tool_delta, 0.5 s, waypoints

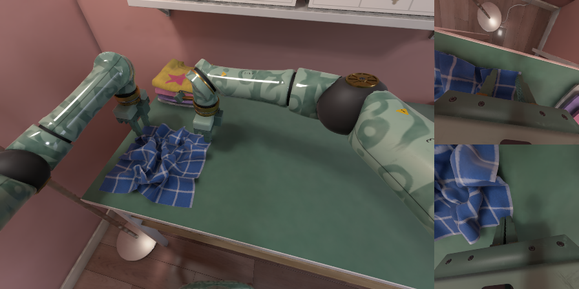R -30 445 380, -1 100 0, 22 0 98, 1. L -250 440 420, -1 100 1, 21 -1 98, 40. Base. Head 0 52. Camera 458, 0 78 62, 100 0 0

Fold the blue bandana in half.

R500500504500500500499 L500500508500500500500 B500500500
